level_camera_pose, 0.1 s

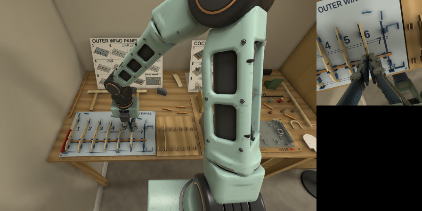R -121 593 340, 1 100 0, 100 -1 1, 3. Base. Head -1 52. Camera 1536, 0 78 62, 100 0 0
R470648335501600500600499501003 B500500500 E500500

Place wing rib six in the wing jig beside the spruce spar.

R468652335500600500600500502000
